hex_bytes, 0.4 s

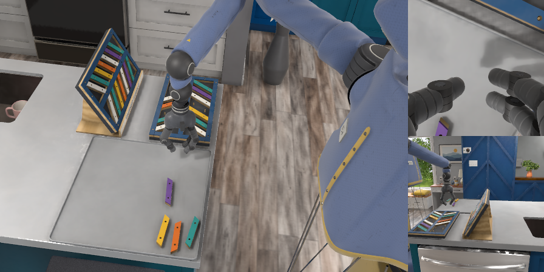R -17 1152 1194, 1 100 1, 97 -1 22, 26, tips 0 -25 177, 15 24 178, -15 23 178. Base. Camera 2149, 4 67 74, 100 -6 0

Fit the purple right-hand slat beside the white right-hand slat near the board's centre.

3AC63D8107FF8019C4D44800800800800800800800800800800800800
